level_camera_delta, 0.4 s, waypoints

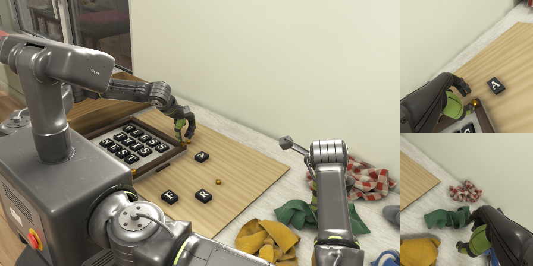R 331 566 630, 0 100 0, 67 0 74, 29, tips 15 16 124, 15 77 126, 6 43 74, -10 40 66, -22 39 59. L -24 649 1030, -1 100 0, -66 0 -75, 24, tips 15 -27 125, 24 -67 125, 6 -67 125, -10 -40 65, -21 -40 58. Base. Camera 724, 3 52 85, 100 -5 0

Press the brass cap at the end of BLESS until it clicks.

R500500500500500500501t500500500i500499500m500500500r500500500l500500500 L508503512500500500501t500500500i500500500m500500500r500500500l500501501 B500500500
